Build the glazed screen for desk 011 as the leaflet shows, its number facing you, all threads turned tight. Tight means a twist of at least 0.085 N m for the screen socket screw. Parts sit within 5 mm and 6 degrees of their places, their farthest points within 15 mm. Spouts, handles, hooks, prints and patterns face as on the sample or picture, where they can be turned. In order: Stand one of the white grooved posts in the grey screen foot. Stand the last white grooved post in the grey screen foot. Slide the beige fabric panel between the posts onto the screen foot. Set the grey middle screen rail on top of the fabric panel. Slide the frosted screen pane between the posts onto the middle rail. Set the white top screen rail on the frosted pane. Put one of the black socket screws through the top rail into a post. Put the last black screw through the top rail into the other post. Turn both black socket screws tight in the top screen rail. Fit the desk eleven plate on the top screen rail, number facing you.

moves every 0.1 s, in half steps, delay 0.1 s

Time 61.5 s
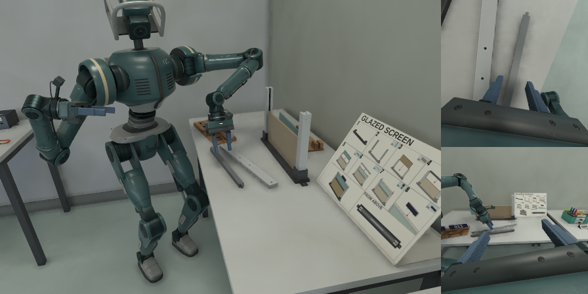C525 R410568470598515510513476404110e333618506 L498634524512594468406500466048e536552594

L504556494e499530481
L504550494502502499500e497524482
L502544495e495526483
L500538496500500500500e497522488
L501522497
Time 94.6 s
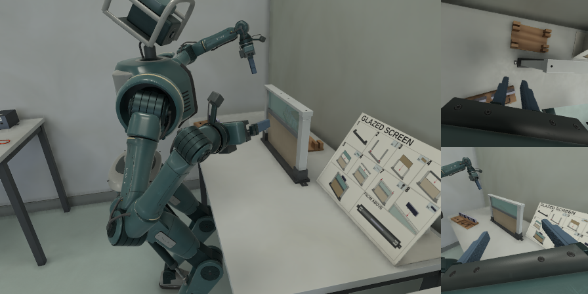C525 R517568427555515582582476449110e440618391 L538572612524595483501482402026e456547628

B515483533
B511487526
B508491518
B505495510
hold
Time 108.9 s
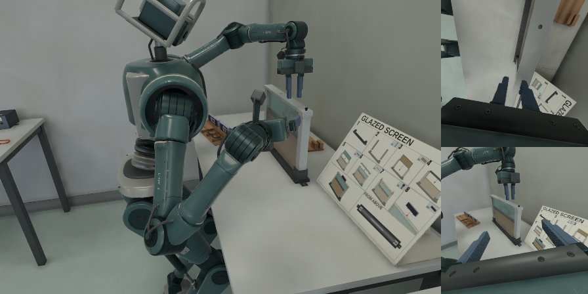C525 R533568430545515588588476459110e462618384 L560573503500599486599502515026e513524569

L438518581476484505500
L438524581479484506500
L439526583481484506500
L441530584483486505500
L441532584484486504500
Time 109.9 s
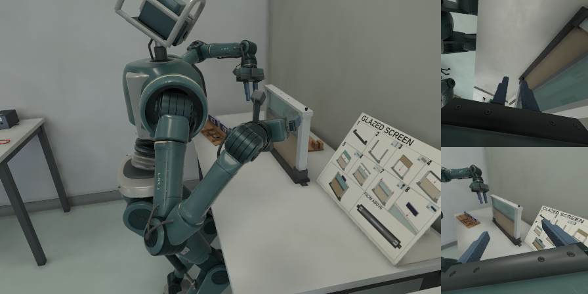C525 R533568430545515588588476459110e462618384 L528588547504590456590516540026e468546619

L450550585501488502500
L450550585503486501500
L450550585505486502500
L448548586508484503500
L448546586508484503500
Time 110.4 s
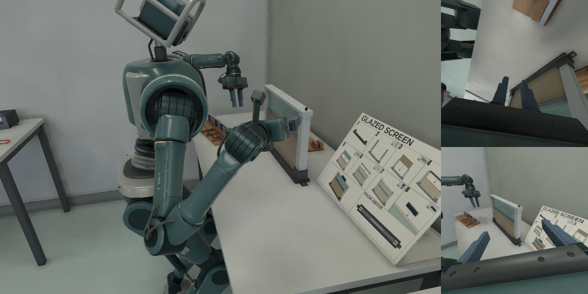C525 R533568430545515588588476459110e462618384 L514601570508590457584517551026e440556622

L447544588509482505500e423526480
L446542591510480509500e429526479
L444538590510478509500e436520476
L442534591513478510500e443516476
L443530592515476511500e447510476
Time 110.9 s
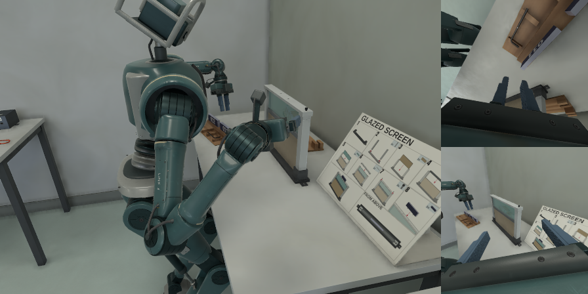C525 R533568430545515588588476459110e462618384 L499613594510593465573517567026e419563617

L441530593515474511500e456508477
L438528592516472513500e459502478
L438524592518472512500e466502479
L439522594520470511500e471500482
L439524594520470511500e476502484
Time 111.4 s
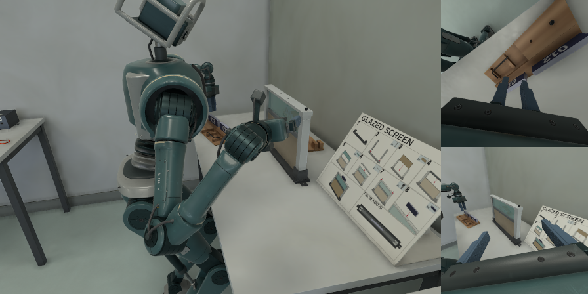C525 R533568430545515588588476459110e462618384 L483620619506598481552513584026e407565610

L439526589519472510500
L444526581516474508500
L458528562513480505500
L473528541510486503500
L487520521
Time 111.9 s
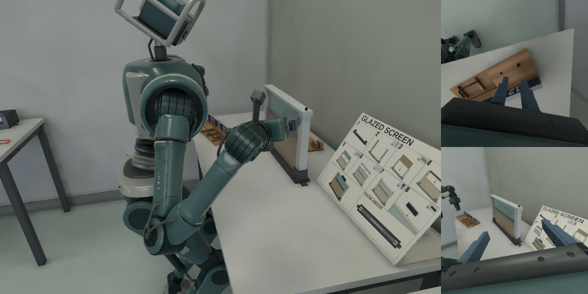C525 R533568430545515588588476459110e461618384 L469627640501600496531503595026e402564607

L496508506503498501500
hold
hold
hold
hold
L501498497
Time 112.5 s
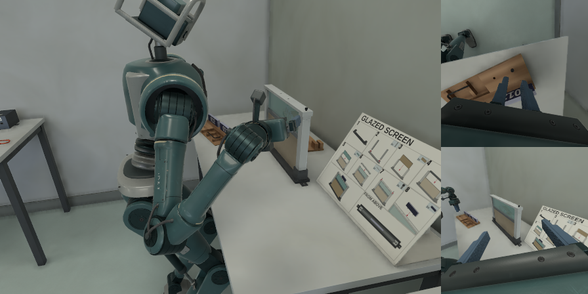C525 R533568430545515588588476459110e461618384 L466630644500600500526500597026e402564607

hold
hold
hold
L498522496e499510498
L496544495
L494552496
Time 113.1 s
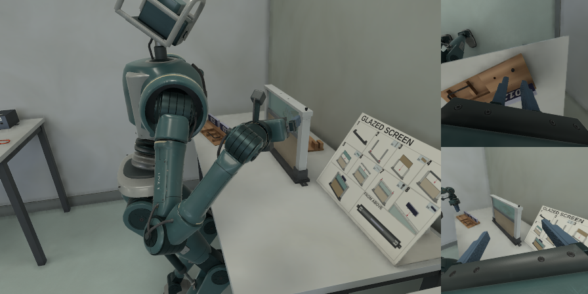C525 R533568430545515588588476459110e461618384 L466630644500600500526500596026e402565607

L497552497
L497544499
L497534499
L499518498
hold
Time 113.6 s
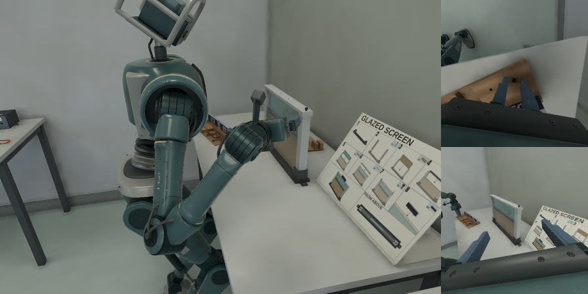C525 R533568430545515588588476459110e462618384 L465644643500600500526500596026e403565608

hold
L500500500
L500506500
L500510500e503508501
L500512500
L500510500
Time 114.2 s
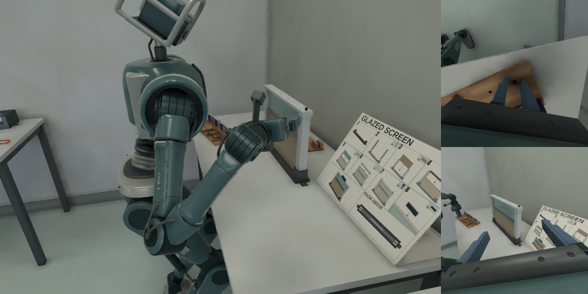C525 R533568430545515588588476459110e462618384 L465646643500600500526500596026e403565608

L500500500
hold
hold
hold
hold
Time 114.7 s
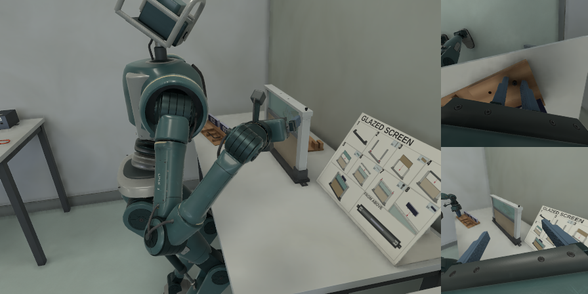C525 R533568430545515588588476459110e462618384 L465646643500600500526500596026e403566608

hold
L498500501500500500474
L498498501
hold
hold
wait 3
